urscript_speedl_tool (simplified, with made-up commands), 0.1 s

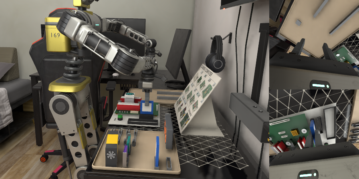R 71 378 1202, 0 100 0, -9 0 -100, 8. L 108 317 1655, 0 100 0, 40 0 -92, 62. Base. Camera 1228, 1 25 97, 100 -2 0

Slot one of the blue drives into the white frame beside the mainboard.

right: speedl(in_tool([0.000, -0.001, 0.010, -0.02, 0.01, 0.00]), a=5)
right: rq_move(254)
left: speedl(in_tool([0.000, 0.000, 0.000, 0.00, 0.00, 0.00]), a=5)
left: rq_move(111)
set_base([0.000, 0.000, 0.00])
